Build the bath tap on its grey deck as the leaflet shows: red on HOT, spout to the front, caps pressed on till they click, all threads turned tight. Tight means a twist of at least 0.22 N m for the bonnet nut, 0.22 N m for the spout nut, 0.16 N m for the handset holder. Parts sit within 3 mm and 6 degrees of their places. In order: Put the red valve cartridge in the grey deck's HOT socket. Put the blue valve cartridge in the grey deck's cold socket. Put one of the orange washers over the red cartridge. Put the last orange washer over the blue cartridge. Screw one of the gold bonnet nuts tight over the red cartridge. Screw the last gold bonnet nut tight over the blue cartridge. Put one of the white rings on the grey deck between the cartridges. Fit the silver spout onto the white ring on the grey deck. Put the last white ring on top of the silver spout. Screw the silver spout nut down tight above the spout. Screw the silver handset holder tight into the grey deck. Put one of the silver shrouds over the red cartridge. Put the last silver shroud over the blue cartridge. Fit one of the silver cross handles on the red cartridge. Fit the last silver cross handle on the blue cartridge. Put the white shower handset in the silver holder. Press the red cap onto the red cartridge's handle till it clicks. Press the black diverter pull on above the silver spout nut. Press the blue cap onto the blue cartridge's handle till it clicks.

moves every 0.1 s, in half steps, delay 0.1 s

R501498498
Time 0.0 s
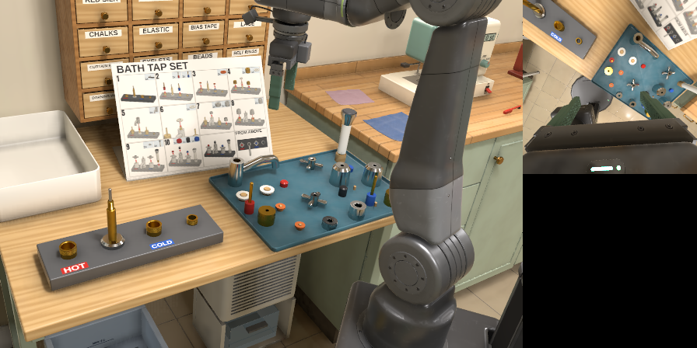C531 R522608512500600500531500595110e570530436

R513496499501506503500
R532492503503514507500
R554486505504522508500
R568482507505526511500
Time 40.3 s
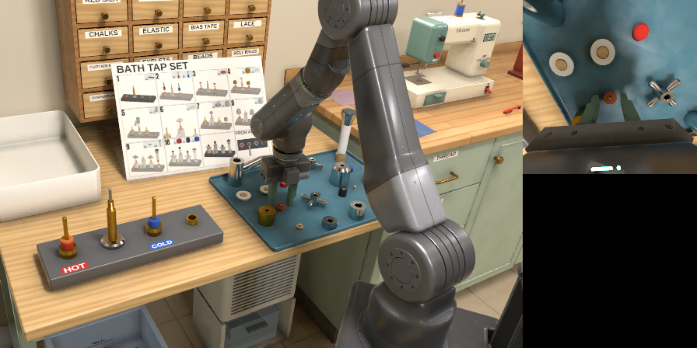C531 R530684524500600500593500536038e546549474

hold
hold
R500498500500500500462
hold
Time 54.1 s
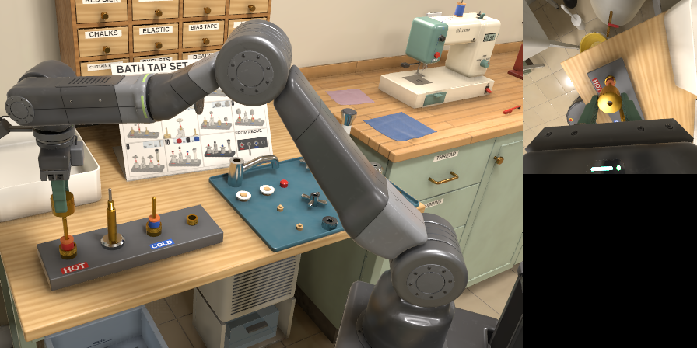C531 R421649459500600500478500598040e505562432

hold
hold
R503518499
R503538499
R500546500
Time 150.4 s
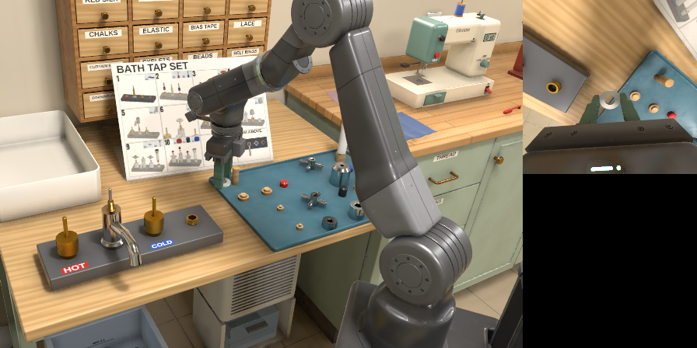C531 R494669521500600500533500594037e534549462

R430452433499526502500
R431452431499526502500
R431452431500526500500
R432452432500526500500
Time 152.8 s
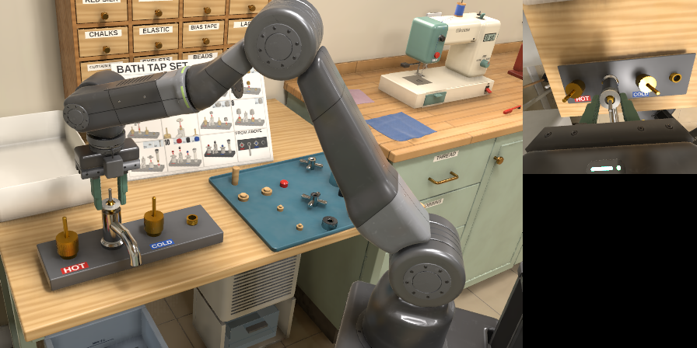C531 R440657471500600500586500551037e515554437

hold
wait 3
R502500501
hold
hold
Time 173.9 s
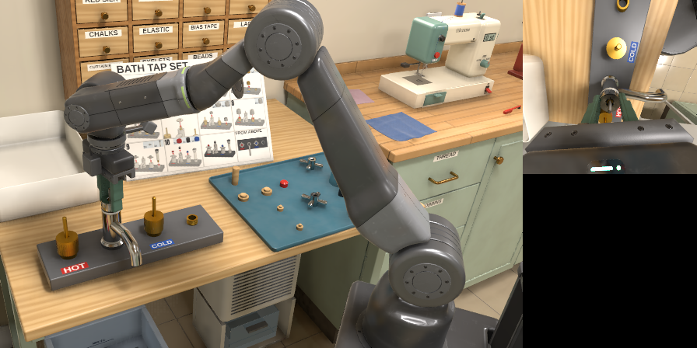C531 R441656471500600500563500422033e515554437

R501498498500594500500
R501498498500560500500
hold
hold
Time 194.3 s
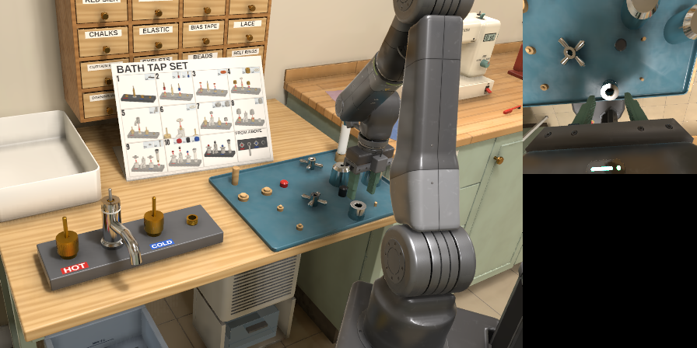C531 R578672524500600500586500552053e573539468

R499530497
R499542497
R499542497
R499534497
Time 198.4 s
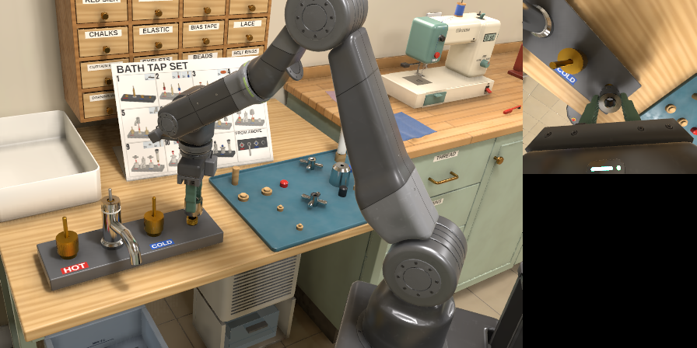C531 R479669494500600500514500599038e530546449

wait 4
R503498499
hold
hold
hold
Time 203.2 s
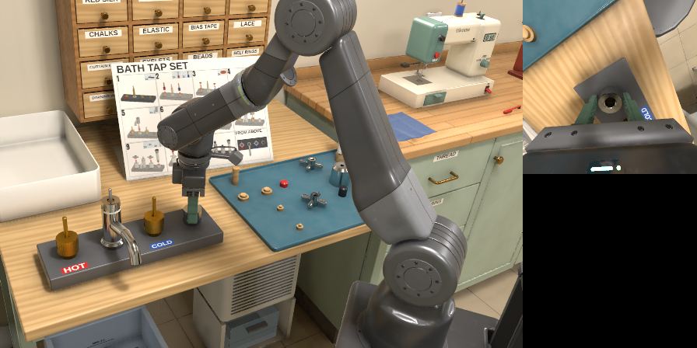C531 R479675494500600500519500402046e527549451

R502498497500398500500
R501500498500396500500
R501500498500396500500
R501498498500398500500
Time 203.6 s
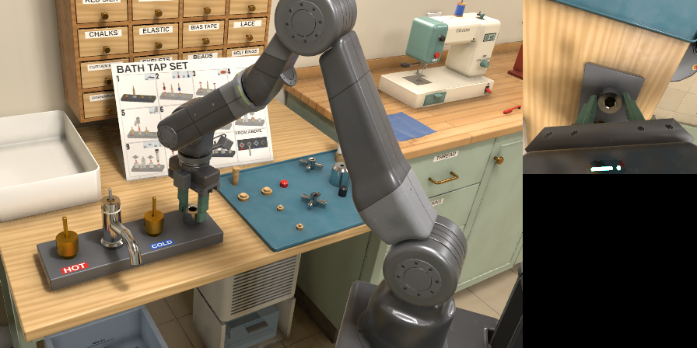C531 R479675494500600500577500436046e527549451

R503498499500398500500
R503498499500398500500
R501498498500398500500
R500498500500396500500
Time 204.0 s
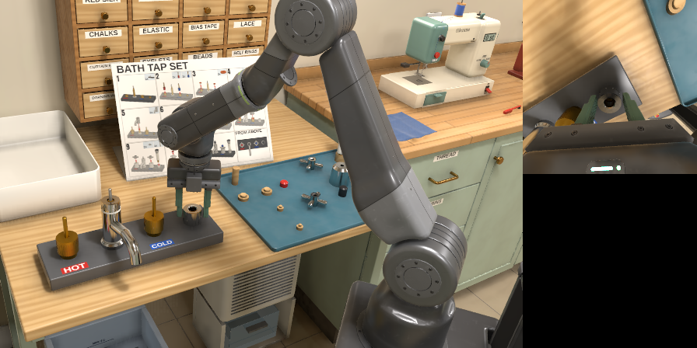C531 R479675494500600500598500519046e527549451

R500500500500396500500
R501500498502398501500
R501498498502398501500
R503498499501398498500
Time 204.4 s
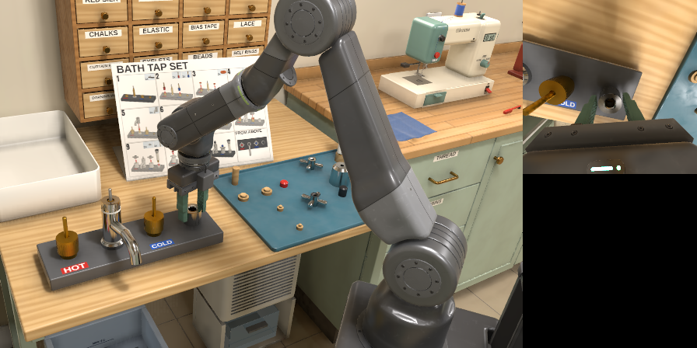C531 R479675494499600500556500583046e527549451

R503498499501398498500
R501498498500396500500
R501498498500396500500
R501500498500398500500
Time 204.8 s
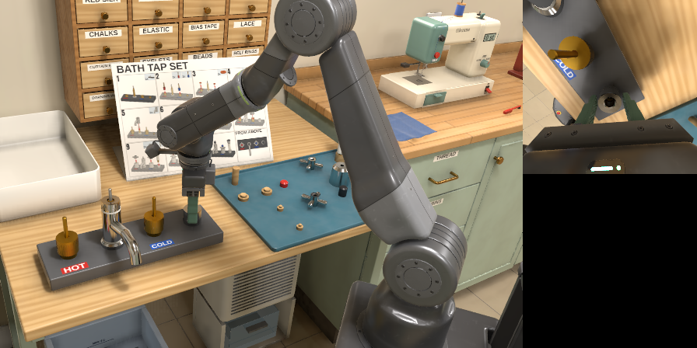C531 R479675494500600500481500598046e527549451

R501500498500398500500
R501498498500398500500
R501498498500398500500
R501498498500398500500
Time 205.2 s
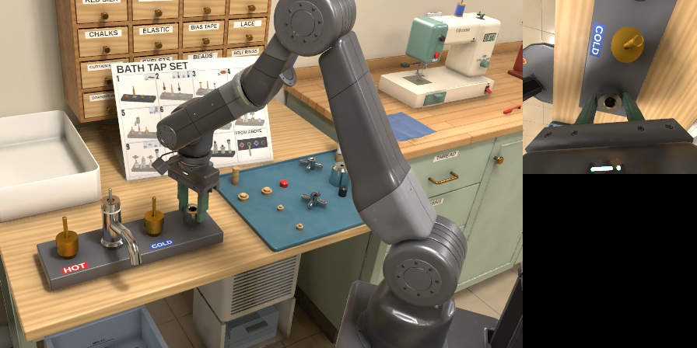C531 R479675494500600500423500564046e527549451

R503498499502396501500
R503498499502396501500
R501498498500398500500
R501500498500406500500
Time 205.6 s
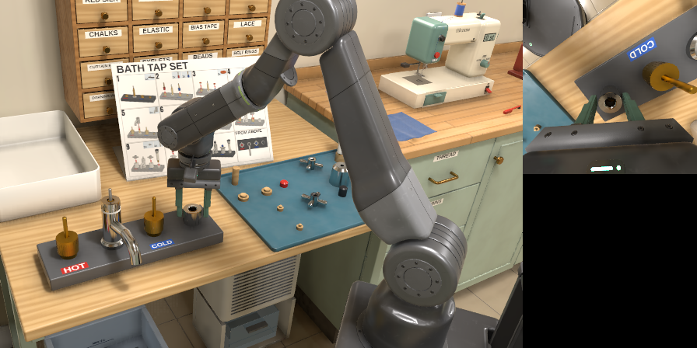C531 R479675494500600500402500481046e527549451

R501500498500440500500
hold
hold
hold
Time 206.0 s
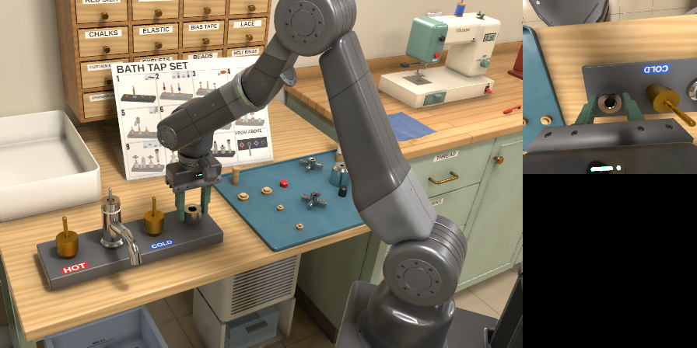C531 R479675494500600500415500447046e527549451

R502498501500500500460
R502498501500500500460
R501498498500500500460
R501498498500500500462
hold
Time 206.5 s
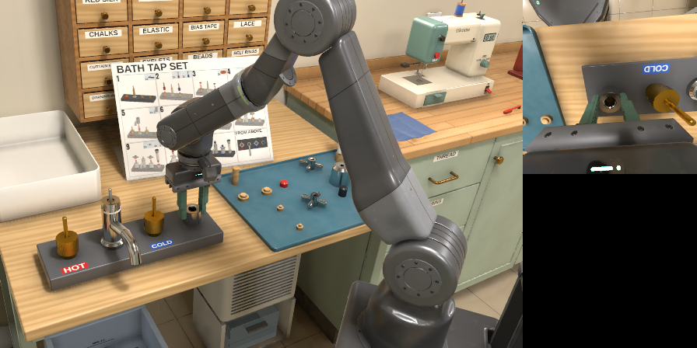C531 R479675494500600500415500447036e527549451

hold
R501498498500524500500
R501498498500566500500
R501498498500594500500
R501498498500602500500
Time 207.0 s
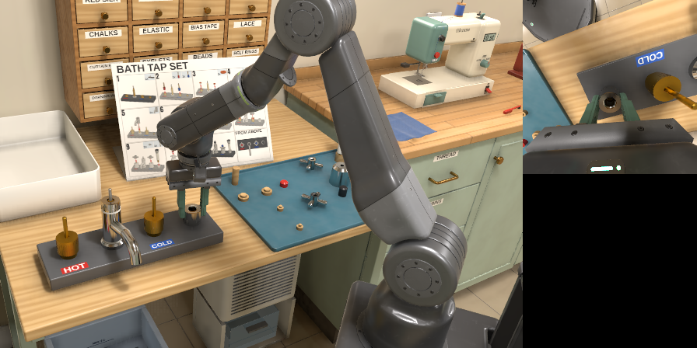C531 R479675494500600500403500478036e527549451

R501498498500602500500
R501498498500602500500
R501498498500602500500
R501498498500602500500
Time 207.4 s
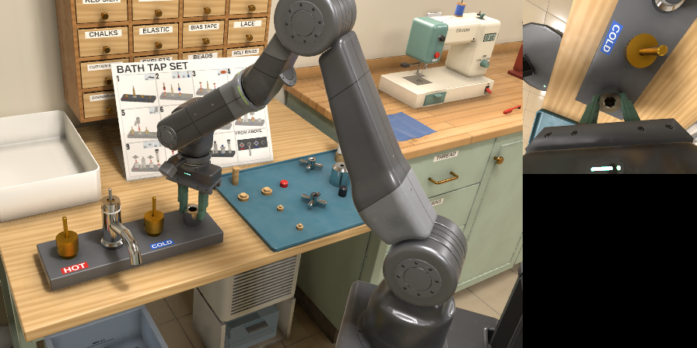C531 R479675494500600500415500553036e527549451

R501500498500604500500
R501500498500604500500
R501500498500602500500
R501500498500602500500
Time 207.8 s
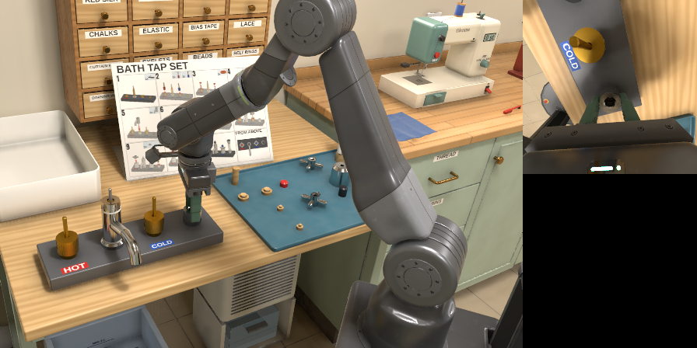C531 R479675494500600500477500597036e527549451

R500500500500604500500
R500500500500604500500
R500500500500602500500
R500500500500602500500
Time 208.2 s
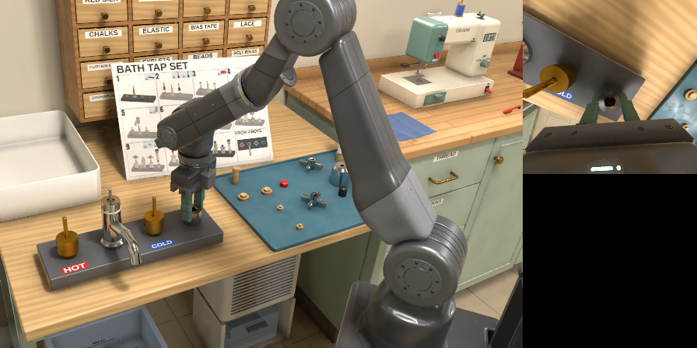C531 R479675494500600500544500590036e527549451

R500498500500602500500
R500498500500604500500
R500498500500604500500
R502498501500602500500
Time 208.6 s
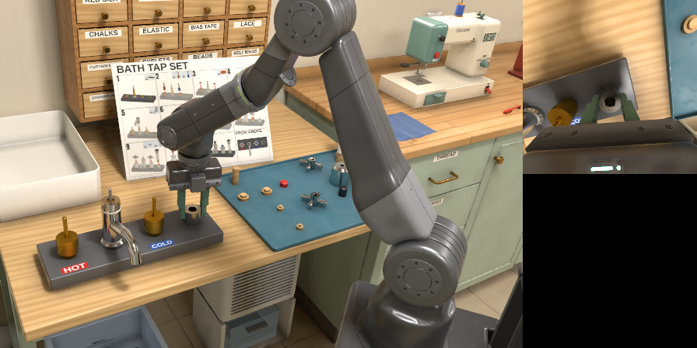C531 R479675494500600500597500522036e527549451

R502498501500602500500
R502498501500602500500
R502498501500604500500
R502498501500604500500
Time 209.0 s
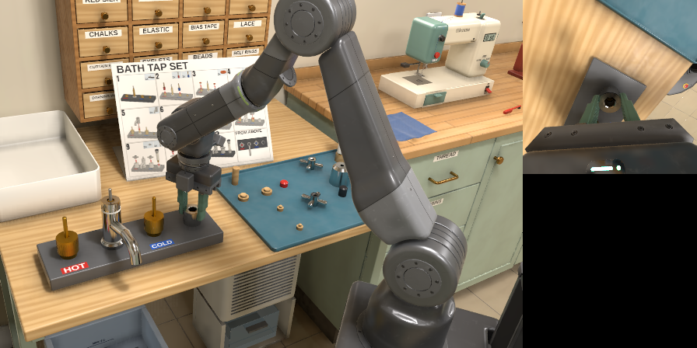C531 R479675494500600500585500447036e527549451

R503498499500602500500
R503498499500602500500
R503498499500602500500
R503498499500604500500
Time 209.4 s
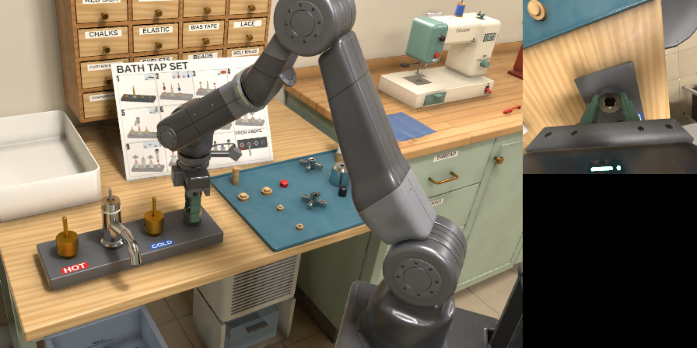C531 R479675494500600500523500403036e527549451

R503498499500580500500
R503498499500538500500
hold
hold
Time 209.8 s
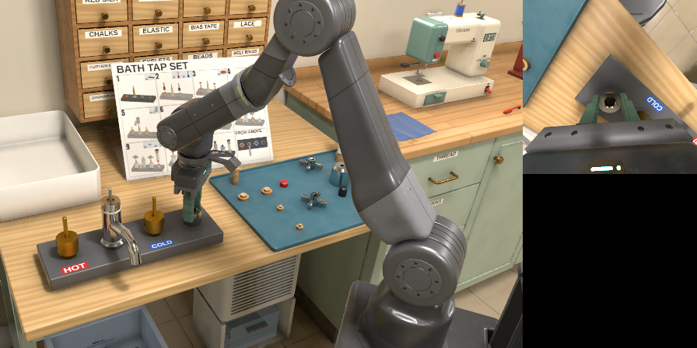C531 R479675494500600500477500403036e527549451

R503498499500498500511
hold
hold
hold
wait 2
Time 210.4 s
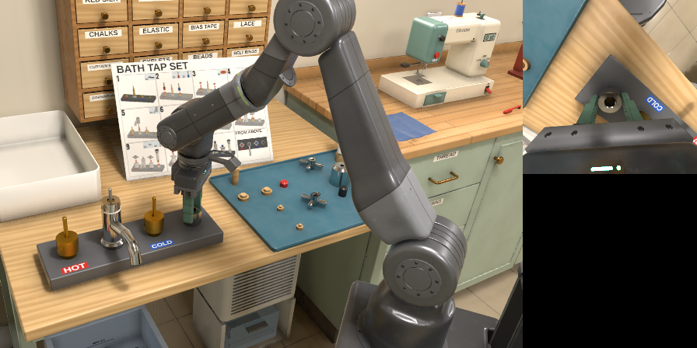C531 R479675494500600500477500403047e527549451

R501500498500492500500
R501500498500456500500
R501498498500418500500
R501498498500402500500
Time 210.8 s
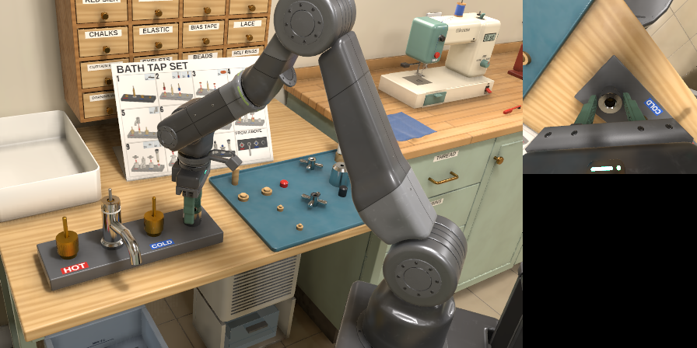C531 R479675494500600500491500400047e527549451

R501498498500398500500
R501500498500396500500
R501498498500396500500
R501498498500398500500
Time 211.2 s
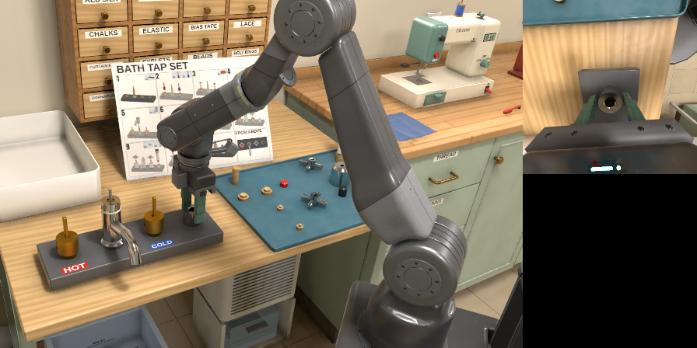C531 R479675494500600500555500417047e527549451

R501498498500398500500
R503500499500398500500
R503500499500398500500
R501498498500398500500
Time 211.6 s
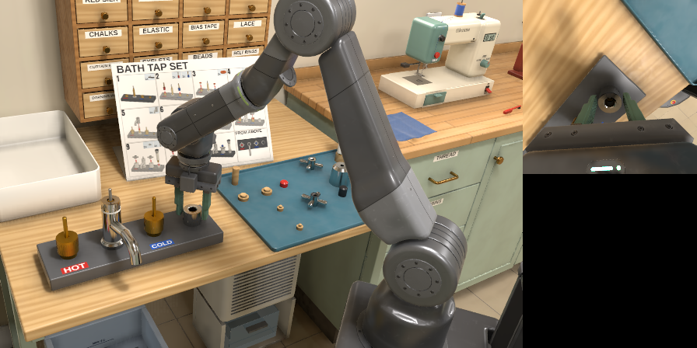C531 R479675494500600500599500490047e527549451

R501498498500396500500
R500498500500396500500
R500498500500398500500
R501498498500398500500
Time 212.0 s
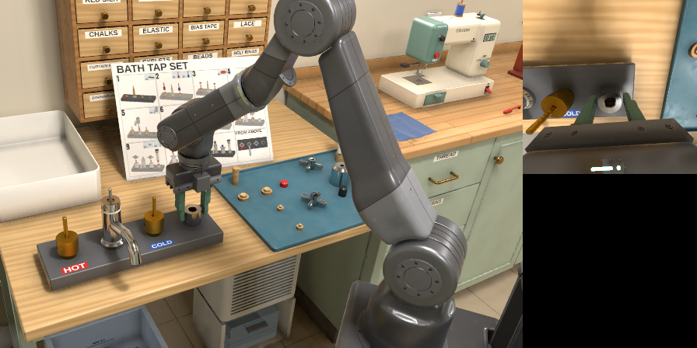C531 R479675494500600500577500563047e527549451

R503498499500398500500
R503498499500398500500
R501500498500398500500
R501500498502396501500
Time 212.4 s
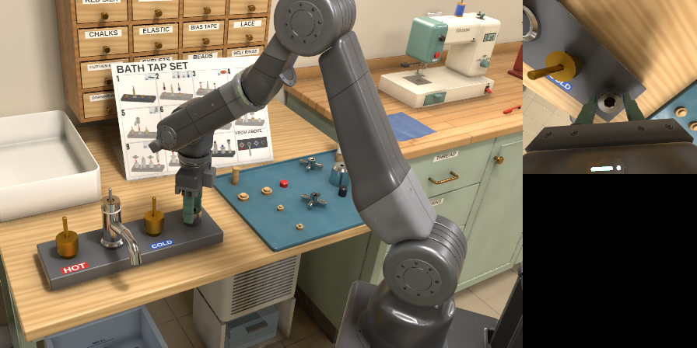C531 R479675494500600500520500598047e527549451

R501498498502396501500
R501498498500398500500
R501498498500398500500
R503498499500398500500
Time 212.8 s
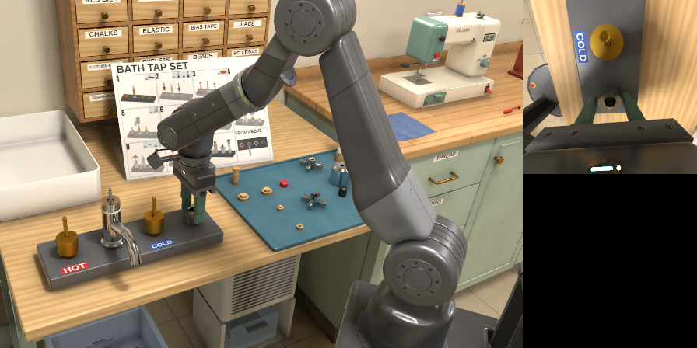C531 R479675494500600500445500583047e527549451

R503498499500398500500
R501500498500398500500
R501500498502396501500
R501498498502396501500
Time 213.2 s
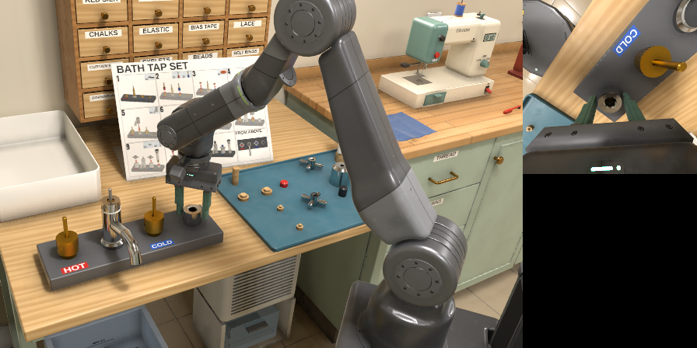C531 R479675494500600500401500511047e527549451

R501498498500404500500
R500498500500442500500
R502498501500480500500
R503498499
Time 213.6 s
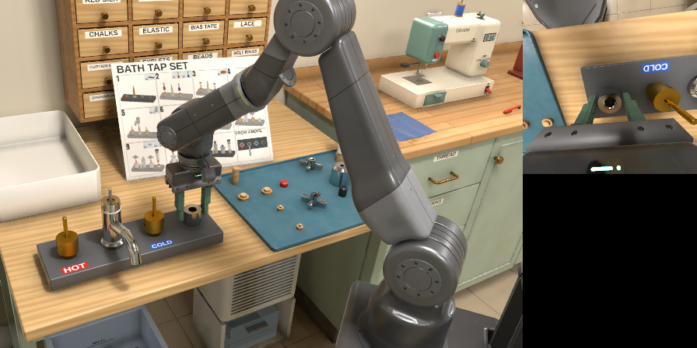C531 R479675494500600500414500448047e527549451

hold
R501500498500502500460
R501498498500500500460
R501498498500500500460
hold
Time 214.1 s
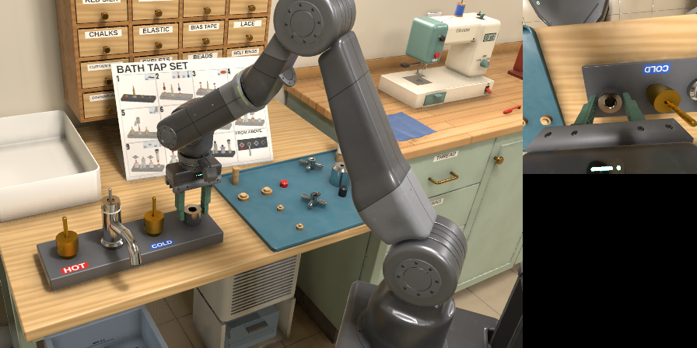C531 R479675494500600500415500447047e527549451

hold
R501500498500500500490
R501500498500508500490
R501500498500544500490
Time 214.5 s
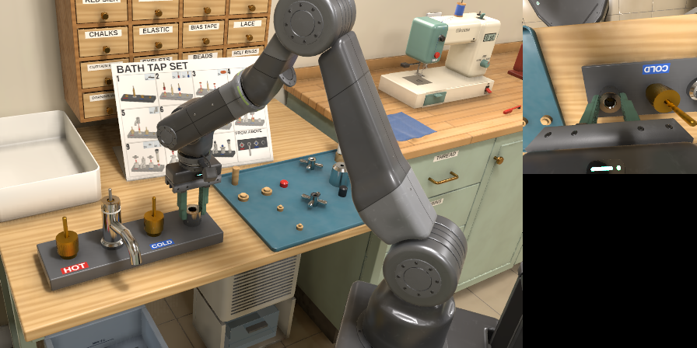C531 R479675494500600500415500448036e527549451

R501500498500582500500
R501500498500600500500
R501500498500602500500
R501500498500602500500
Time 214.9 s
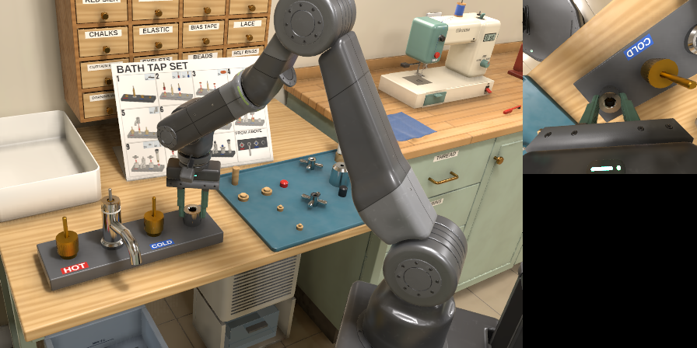C531 R479675494500600500400500497036e527549451

R501500498500604500500
R501500498500604500500
R501500498500602500500
R501500498500602500500
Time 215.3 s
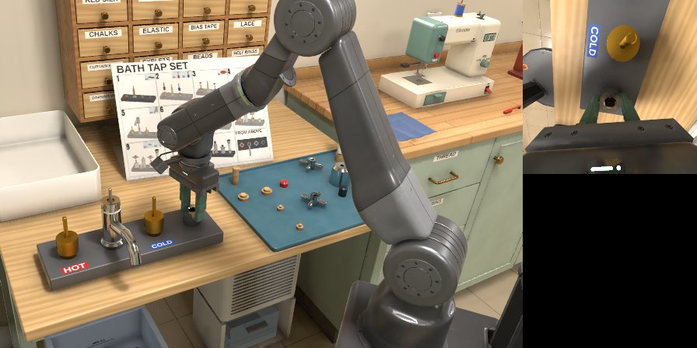C531 R479675494500600500434500575036e527549451

R501500498500604500500
R501500498500604500500
R501500498500602500500
R501500498500602500500
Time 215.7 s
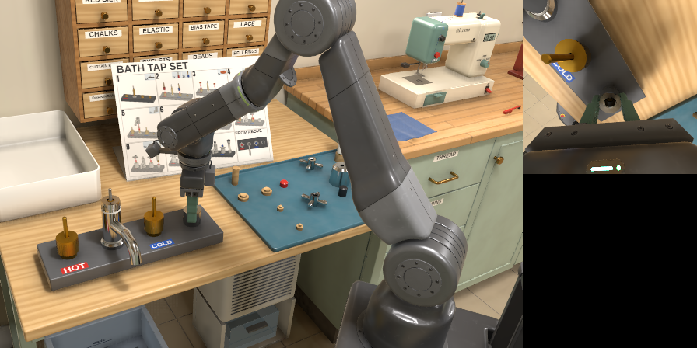C531 R479675494500600500507500600036e527549451

R501500498500604500500
R501500498500604500500
R501500498500602500500
R501500498500602500500
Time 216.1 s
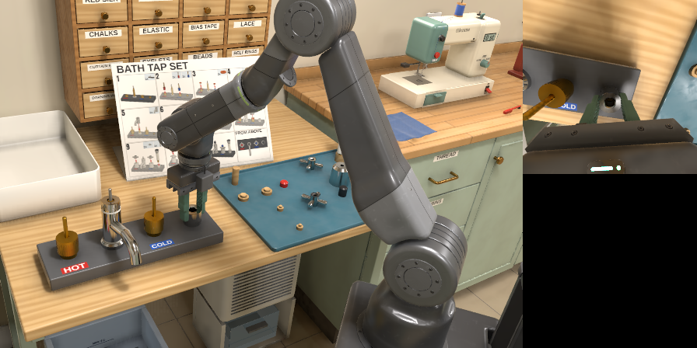C531 R479675494500600500576500565036e527549451

R501500498500604500500
R501500498500604500500
R501500498500602500500
R501500498500602500500
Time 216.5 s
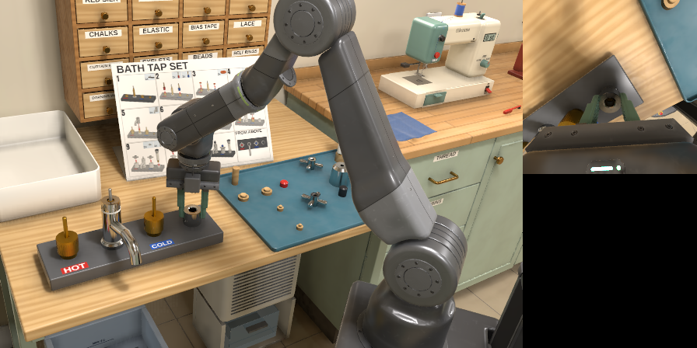C531 R479675494500600500600500493036e527549451

R503500499500604500500
R503500499500604500500
R501500498500602500500
R501500498500602500500
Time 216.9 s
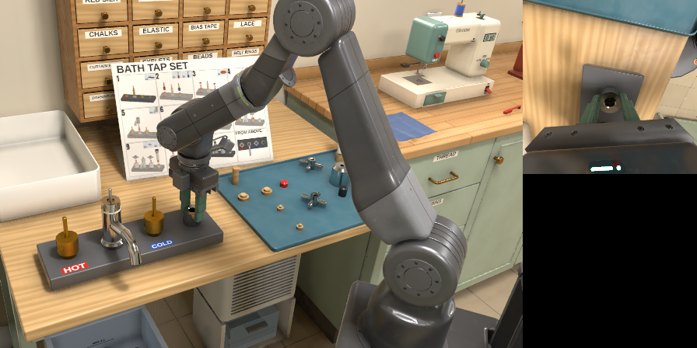C531 R479675494500600500565500424036e526549451

R501500498500604500500
R501500498500604500500
R503500499500596500500
R503500499500558500500
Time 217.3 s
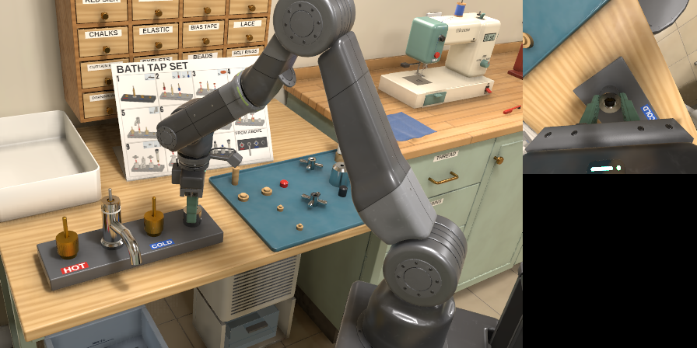C531 R479675494500600500493500400036e526549451

R501500498500520500500
hold
hold
R501500498500500500511
hold
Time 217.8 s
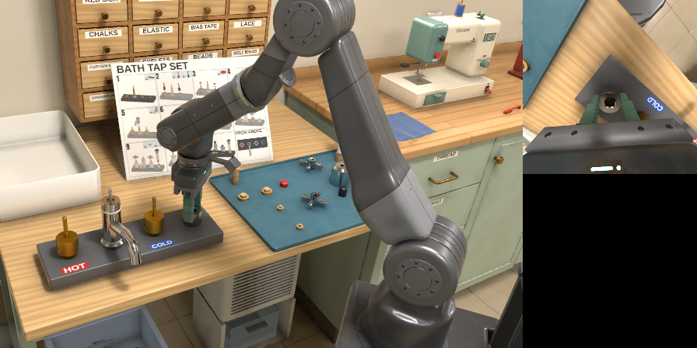C531 R479675494500600500476500403036e526549451

hold
hold
R503498499502492501500
R503498499502456501500
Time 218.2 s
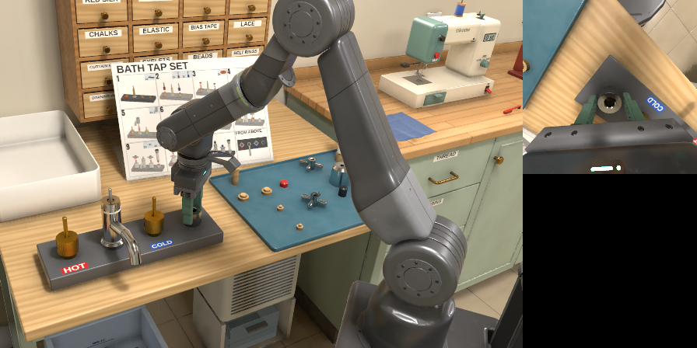C531 R479676494500600500476500403047e526550451

R501498498500418500500
R500498500500400500500
R500498500500398500500
R501498498500398500500
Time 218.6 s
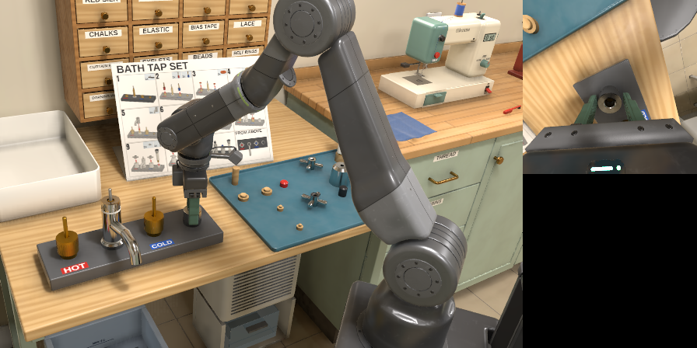C531 R479675494500600500528500404047e526549451

R501498498500398500500
R503498499500398500500
R503498499500396500500
R501500498500396500500
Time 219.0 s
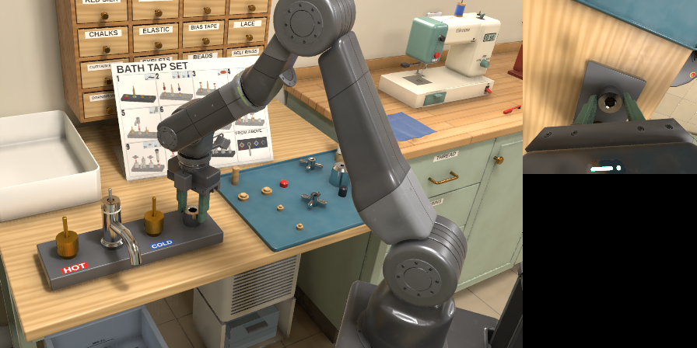C531 R479675494500600500582500443047e527549451

R501500498500398500500
R501498498500398500500
R501498498500398500500
R501498498500398500500
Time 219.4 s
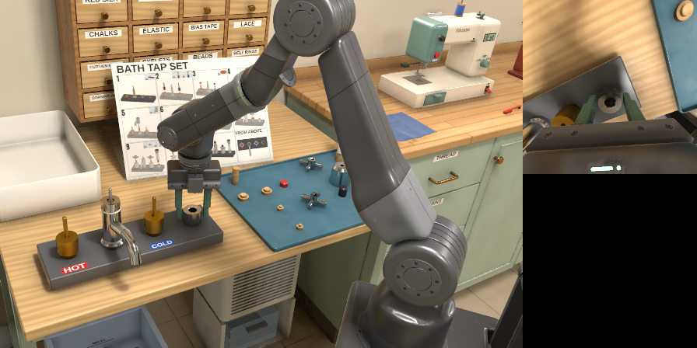C531 R479675494500600500596500528047e527549451

R503498499500398500500
R503498499500396500500
R501498498502396501500
R501500498502398501500
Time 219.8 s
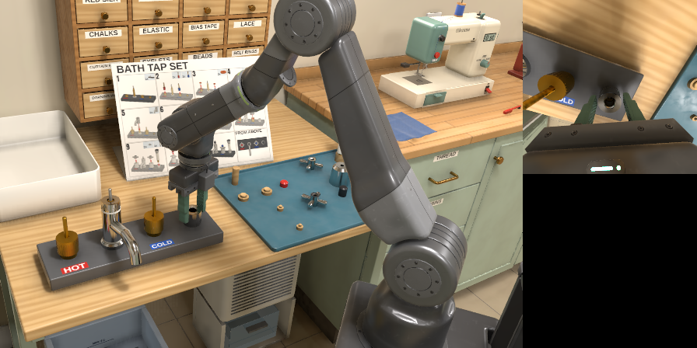C531 R479675494500600500548501588047e527549451

R501500498501398498500
R500498500501398498500
R501498498500398500500
R503498499500398500500
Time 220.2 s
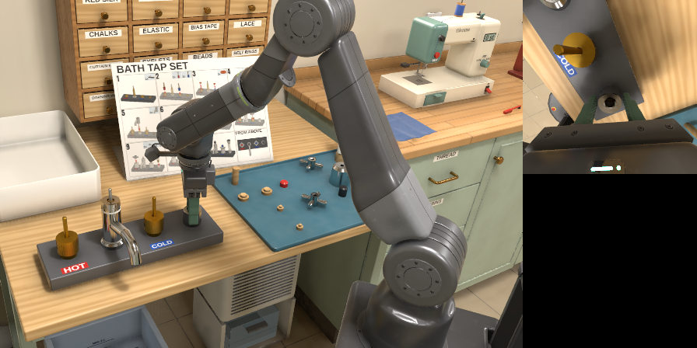C531 R479675494500600500482500598047e526549451

R503498499500396500500
R501498498500396500500
R501500498500398500500
R501500498500398500500
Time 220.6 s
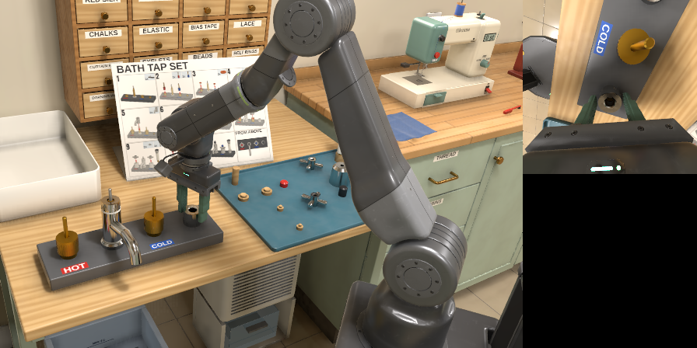C531 R479675494500600500417500556047e526549451

R501498498502398501500
R501498498501398503500
R501498498500404500500
R502498501500440500500
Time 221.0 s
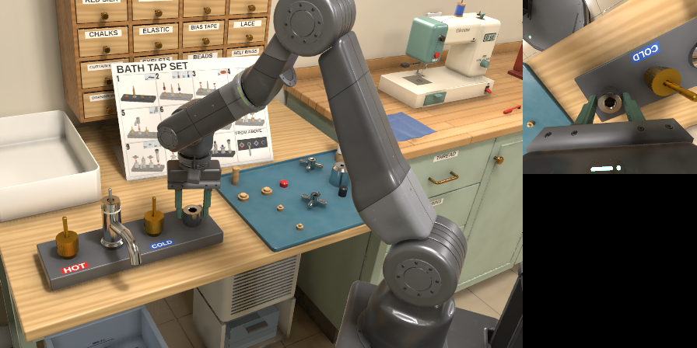C531 R479675494500600500404500473047e527549451

R501498498500480500500
hold
hold
R503500499500500500460
